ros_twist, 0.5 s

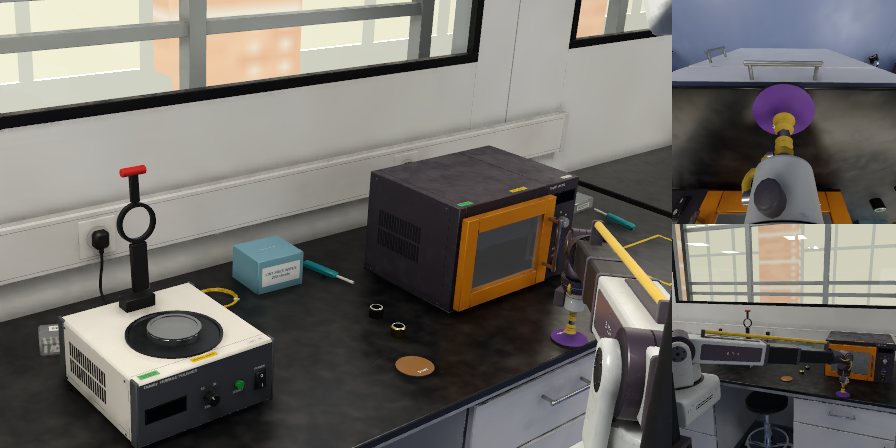R 580 -564 22, 0 0 -100, -24 97 0, 0. Camera -461 1000 954, 70 -61 -37, -64 -77 6

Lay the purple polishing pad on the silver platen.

twist: {linear: {x: -0.001, y: -0.002, z: -0.028}, angular: {x: 0.00, y: 0.00, z: 0.00}}
gripper: {position: 0.000}
